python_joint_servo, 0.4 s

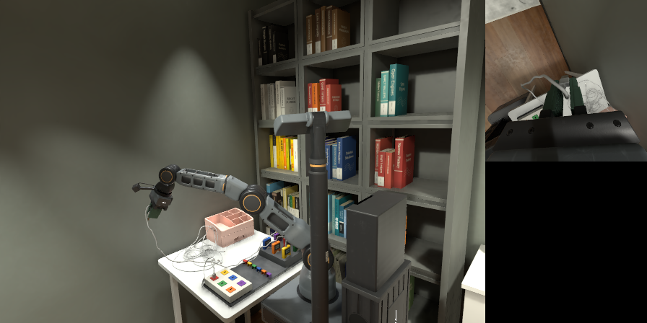R joints -39 41 37 0 72 -41, 563 408 373, 40 31 -86, 91 -23 34, 15. Torso joints 401. Base. Camera -495 832 762, 74 -65 -18, -67 -74 -6
arm.servo_j([-0.683, 0.708, 0.652, -0.008, 1.251, -0.711])
arm.gripper.move(0.015)
torso.move(0.401)
base.move(0.000, 0.000, 0.000)

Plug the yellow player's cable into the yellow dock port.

arm.servo_j([-0.709, 0.820, 0.692, 0.004, 1.457, -0.344])
arm.gripper.move(0.005)
